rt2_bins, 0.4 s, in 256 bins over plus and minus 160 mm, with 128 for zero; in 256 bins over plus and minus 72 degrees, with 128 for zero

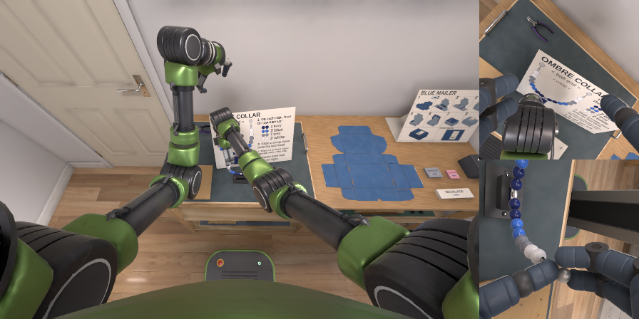R 534 53 982, -55 -17 -81, -78 -23 58, 1, tips 0 -9 129, 12 6 129, -12 12 131. L 666 97 1328, 41 7 -91, 56 -81 18, 72, tips 0 45 145, 12 -43 147, -12 -44 146. Base. Camera 103 2 1769, 50 0 -87, 1 -100 0

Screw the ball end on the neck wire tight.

0 126 130 128 128 128 86 255 128 128 128 128 128 128 128 126 128 128 128 128 128 128 128 110 128 128 128 128 128 128 128 128 128 128 128 128
